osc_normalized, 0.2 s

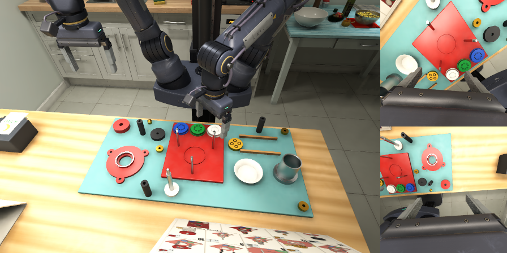R 408 -294 1172, 0 0 -100, 1 -100 0, 110. L 448 57 1012, 0 0 -100, -73 -69 0, 107. Base. Camera 912 59 1495, -67 -10 -73, -12 99 -3

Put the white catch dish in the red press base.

[0.000, 0.000, 0.000, 0.000, 0.000, 0.000, -1.00, 0.155, 0.228, -0.016, 0.000, 0.000, 0.000, -0.94, 0.000, 0.000, 0.000]
